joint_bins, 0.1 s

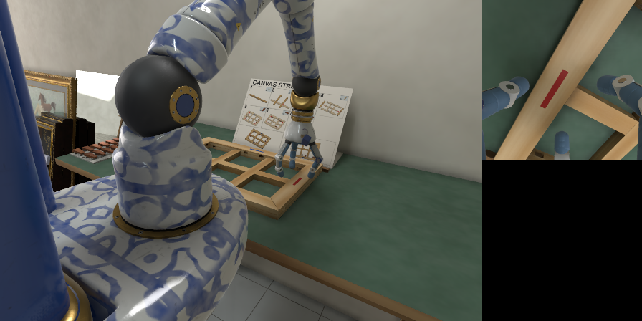R joints 8 44 6 98 -8 42 -89, 532 -34 62, -6 -1 -100, -2 100 -1, 80, tips 0 -47 147, 43 25 147, -42 24 147. Torso joints 590. Base. Camera -214 -298 404, 79 48 -38, 53 -85 3

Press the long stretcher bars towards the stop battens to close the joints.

128 127 128 128 128 128 128 144 128 128 128 128 128 128 128 128 128 128 128 128 128
